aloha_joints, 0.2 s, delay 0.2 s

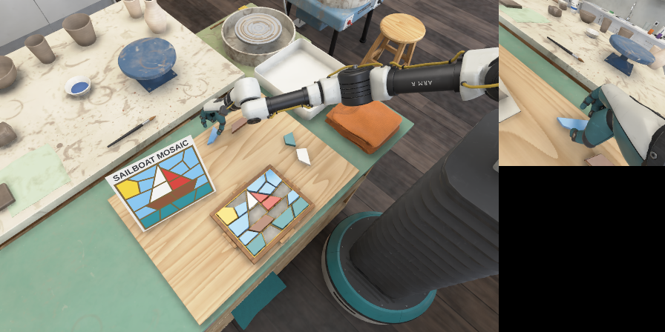R joints 14 54 46 34 -38 55, 376 -780 64, 29 5 -96, 28 -96 3, 27, tips 15 18 124, 15 76 125, 6 43 74, -10 40 66, -21 39 59. Torso joints 460. Base. Camera 701 -212 924, -32 -37 -87, -74 68 -1
[0.237, 0.948, 0.801, 0.600, -0.663, 0.961, 0.28, 0.015, 0.018, 0.124, 0.015, 0.076, 0.125, 0.006, 0.043, 0.074, -0.010, 0.040, 0.066, -0.021, 0.039, 0.059, 0.460, 0.000, 0.000, 0.000]

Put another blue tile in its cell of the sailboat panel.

[0.322, 0.901, 0.681, 0.583, -0.613, 0.881, 0.20, 0.015, 0.023, 0.124, 0.015, 0.071, 0.125, 0.006, 0.043, 0.074, -0.010, 0.040, 0.066, -0.021, 0.039, 0.059, 0.460, 0.000, 0.000, 0.000]
